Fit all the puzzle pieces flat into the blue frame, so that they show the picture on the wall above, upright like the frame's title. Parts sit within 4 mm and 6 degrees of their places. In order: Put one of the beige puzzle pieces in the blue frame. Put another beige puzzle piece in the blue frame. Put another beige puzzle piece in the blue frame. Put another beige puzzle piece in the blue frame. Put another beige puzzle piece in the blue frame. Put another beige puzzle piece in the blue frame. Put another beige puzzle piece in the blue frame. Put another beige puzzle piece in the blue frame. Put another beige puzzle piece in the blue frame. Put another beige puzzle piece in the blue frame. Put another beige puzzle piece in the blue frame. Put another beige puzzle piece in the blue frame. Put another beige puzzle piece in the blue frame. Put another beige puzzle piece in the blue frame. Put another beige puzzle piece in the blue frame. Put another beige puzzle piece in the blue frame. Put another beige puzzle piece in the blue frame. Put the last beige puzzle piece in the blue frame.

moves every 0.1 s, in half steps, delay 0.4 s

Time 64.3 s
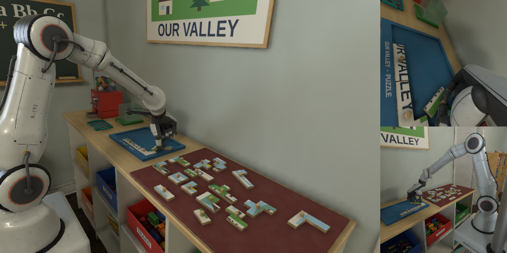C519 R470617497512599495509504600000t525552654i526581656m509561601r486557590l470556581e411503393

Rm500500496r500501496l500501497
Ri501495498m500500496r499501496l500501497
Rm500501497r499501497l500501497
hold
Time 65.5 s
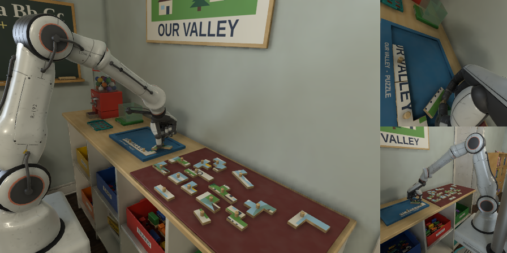C519 R470615497512599495509504600000t525552654i526580656m509563589r486560580l469560572e410503392

R485478506501480504500
R477488507501470504500
R470494511501460506500
R466496514501454506500
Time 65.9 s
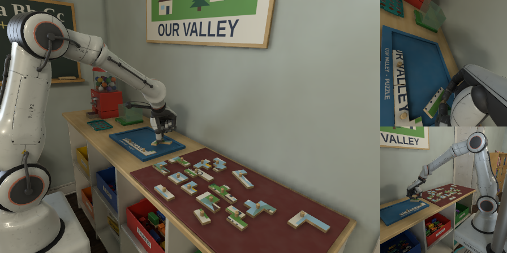C519 R469609497512599496504504600000t525552654i526580656m509563589r486560580l469560572e409502390

R464498514502452508500
R462500515502452508500
R462500515500450508500
R462498515500450508500
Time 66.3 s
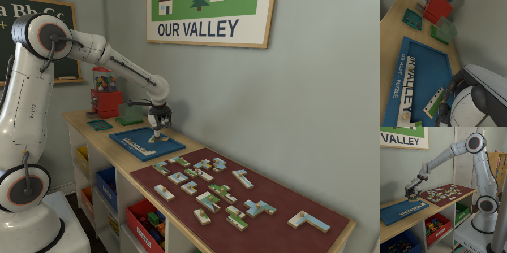C519 R464607499511599499481503598000t525552654i526580656m509563589r486560580l469560572e411503392

R464498514498452509500
R466500514497454507500
R470504511497460507500
R475510508497470505500
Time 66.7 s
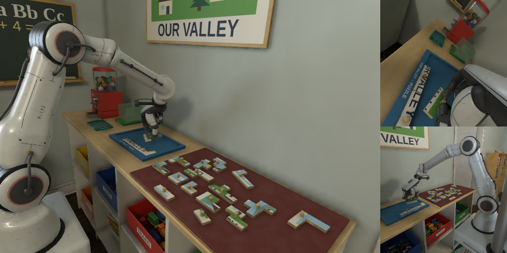C519 R455607504506600502442502581000t525552654i526580656m509563589r486560580l469560572e417507400

R483520506499480504500
R490528502498490502500
R498534498498496502500
R500524498
